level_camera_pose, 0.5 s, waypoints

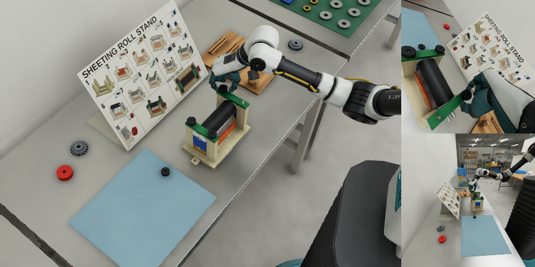R 68 1084 927, 1 100 1, -99 1 15, 17, tips 15 24 124, 15 70 125, 6 43 73, -10 39 65, -22 39 58. Base. Camera 1233, 0 82 57, 100 0 0
R517771482501600501401501515017t500500500i500500500m500500500r500500500l500500500 B500500500

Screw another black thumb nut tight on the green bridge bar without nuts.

R517771482500600500427500431000t501514498i501485497m500500499r500501500l501500499
